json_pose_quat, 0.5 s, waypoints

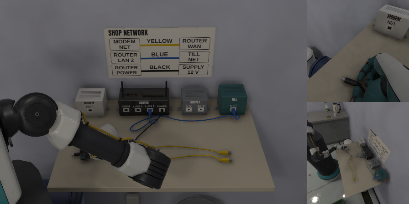R 328 -347 -2, 14 45 -88, 95 -31 0, 4, tips 17 33 106, 18 60 108, 6 43 74, -10 40 66, -22 39 59. Base. Camera -716 -110 994, 71 -38 -59, -49 -87 -2
{"arm": {"position": [0.328, -0.347, -0.002], "rotation": [0.143, -0.786, -0.569, -0.195], "gripper": 0.004, "thumb": [0.017, 0.033, 0.106], "index": [0.018, 0.060, 0.108], "middle": [0.006, 0.043, 0.074], "ring": [-0.010, 0.040, 0.066], "little": [-0.022, 0.039, 0.059]}, "base": [0.000, 0.000, 0.000]}

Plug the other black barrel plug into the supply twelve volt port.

{"arm": {"position": [0.328, -0.347, -0.007], "thumb": [0.018, 0.033, 0.106], "index": [0.018, 0.061, 0.108], "ring": [-0.010, 0.040, 0.065], "little": [-0.021, 0.039, 0.059]}}
